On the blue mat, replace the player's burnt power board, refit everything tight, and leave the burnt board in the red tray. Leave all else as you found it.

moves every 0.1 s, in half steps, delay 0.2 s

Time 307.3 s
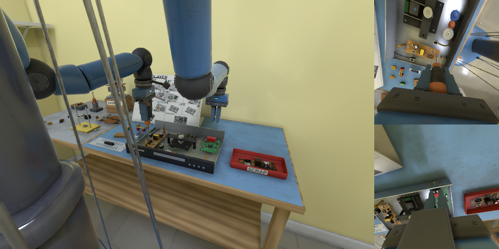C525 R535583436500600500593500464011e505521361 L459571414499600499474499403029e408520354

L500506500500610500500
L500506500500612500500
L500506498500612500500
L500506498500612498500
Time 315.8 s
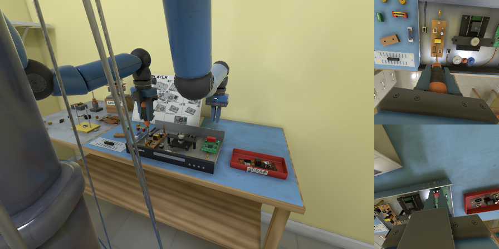C525 R535583436500600500593500464011e505521361 L459572414500600500589500455029e407520354

L498492500500492498500
L500490500500454500500
L500494498500414500500
L500498498500394500500
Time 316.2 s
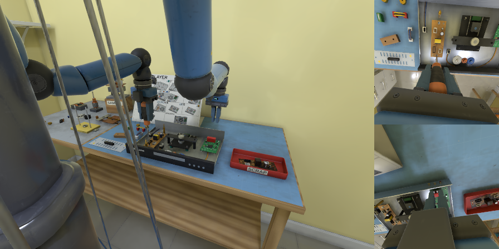C525 R535583436500600500593500464011e505521361 L459571414501600500590499457029e407520354

L500498498500390500500
L500498500500392500500
L500500500500392500500
L500500500500390500500
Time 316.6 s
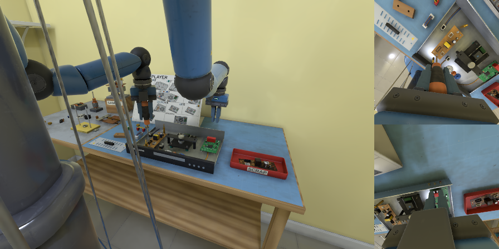C525 R535583436500600500593500464011e505521361 L459570414500600500596500528029e407520353

L500498498500390500500
L500498498500390500500
L500500498500390500500
L502500500500390500500
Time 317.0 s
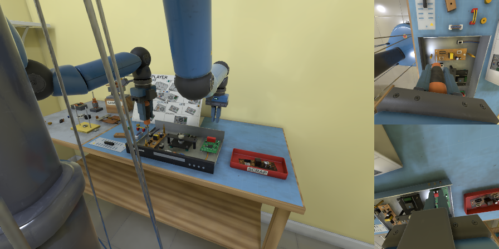C525 R535583436500600500593500464011e505521361 L459570414500600500535499594029e407520353

L502498500500390500500
L502498500500390500500
L500500500500390500500
L500500500500390500500
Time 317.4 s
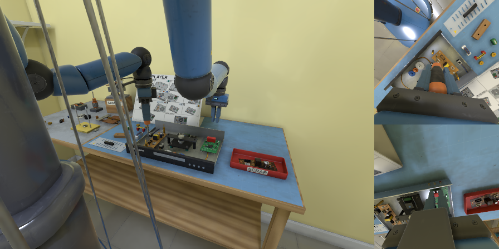C525 R535583436500600500593500464011e505521361 L459570414500600501454499589029e407520354

L500498500500390500500
L500498500500390500500
L500500500500390500500
L500500500500390500500
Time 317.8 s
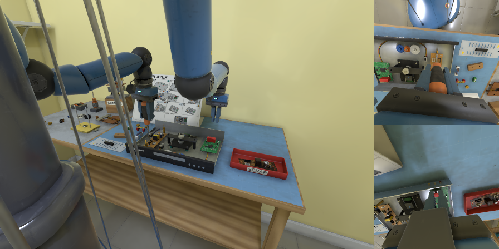C525 R535583436500600500593500464011e505521361 L459570414499600500403499526029e408520354

L500500500500390500500
L498498500500390500500
L498498500502390500500
L498500500502390500500
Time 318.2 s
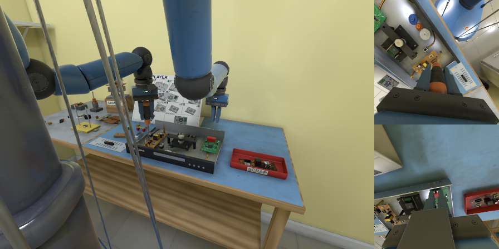C525 R535583436500600500593500464011e505521361 L459570414499600500411499455029e408520354

L500502500500398500500
L500508500500436500500
L500514500
L500512500
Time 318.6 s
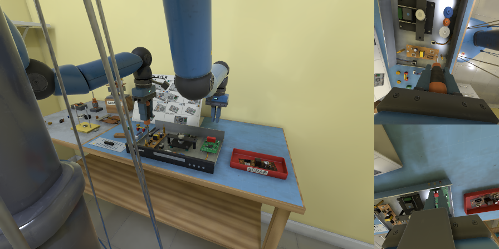C525 R535583436500600500593500464011e505521361 L459571414499600499477499403029e408520354

hold
hold
hold
L498510500500544500500
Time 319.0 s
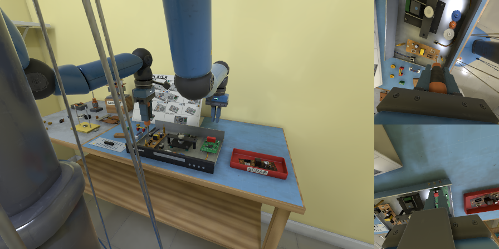C525 R535583435500600500593500464011e505521361 L459571414499600500481500402029e408520354

L498510500500586498500
L500510500500602500500
L500508498500604500500
L500508498500606500500
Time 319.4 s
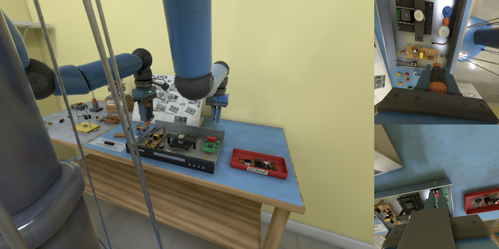C525 R535583436500600500593500464011e505521361 L459572414499600500444500417029e408520354

L500508500500606500500
L500508500500606500500
L500508500500606500500
L498508500500608500500
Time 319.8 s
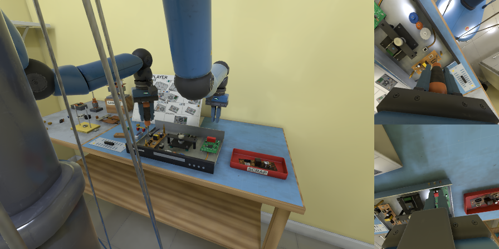C525 R535583436500600500593500464011e505521361 L459572414499600500402499480029e408520354

L498508500500604498500
L500508500500580498500
L500508498500554500500
L500508498500542500500
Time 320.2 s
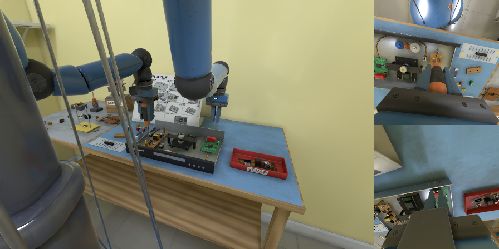C525 R535583436500600500593500464011e505521361 L459572414500600500413500550030e407520354

L500508500500540500500
L500508500500542500500
L500500500500492500500
hold
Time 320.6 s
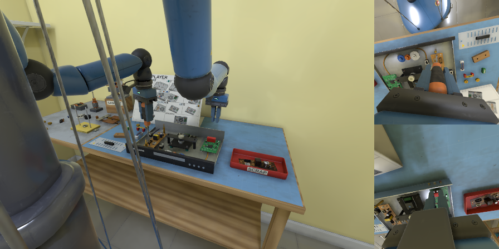C525 R535583436500600500593500464011e505521361 L459572414500600500428499569030e407520354

hold
hold
hold
L500502500500536500500
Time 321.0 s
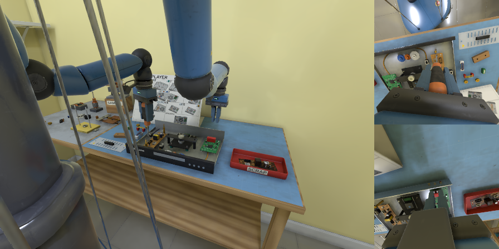C525 R535583436500600500593500464011e505521361 L459572414499600500426499567029e407520354

L500504500500564500500
L500506500500546500500
L500506500500522500500
hold
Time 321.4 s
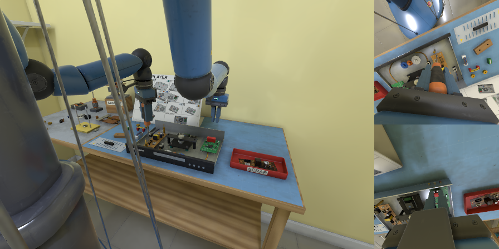C525 R535583436500600500593500464011e505521361 L459572414500600500445500583030e407520354

hold
L500504500500500500500
L500500500502496500500
L500490500502492498500
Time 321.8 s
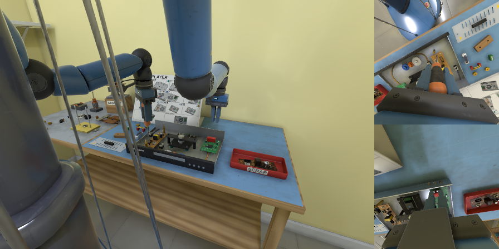C525 R535583436500600500593500464011e505521361 L459572414499600500447500585029e408520354

L500474500500490498500
L500456500500492500500
L500444500500492500500
L503446505500476500500
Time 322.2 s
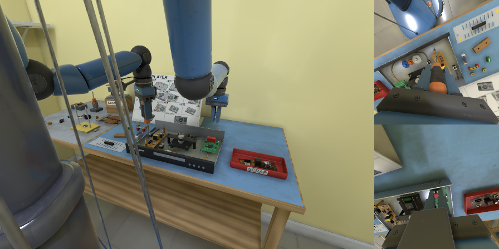C525 R535583436500600500593500464011e505521361 L459568414500600501443499582029e407520353

L504456511500456500500
L506470518500436500500
L507484522500424500500
L508492526500418500500
